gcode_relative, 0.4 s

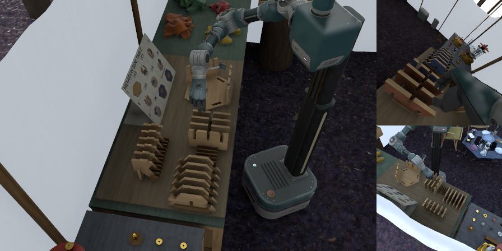R 503 -78 1009, 0 2 -100, 43 90 1, 22, tips 15 28 125, 24 65 125, 7 65 125, -10 40 66, -21 39 60. Base. Camera 879 916 2191, -18 -60 -78, -94 34 -4

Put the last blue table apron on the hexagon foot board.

G91 G1 X22.6 Y71.5 Z-26.5 A-0.5 B-0.1 C-3.5 S21.7
